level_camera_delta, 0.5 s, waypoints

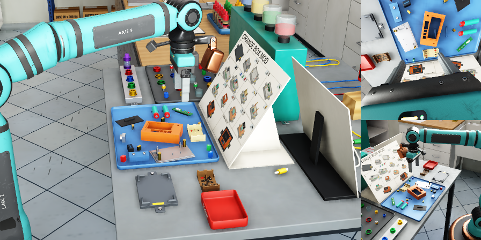R 8 580 1333, 0 100 0, -21 0 98, 83. Camera 756, 0 45 89, 100 -1 0

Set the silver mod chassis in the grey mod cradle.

R474615432501485500500
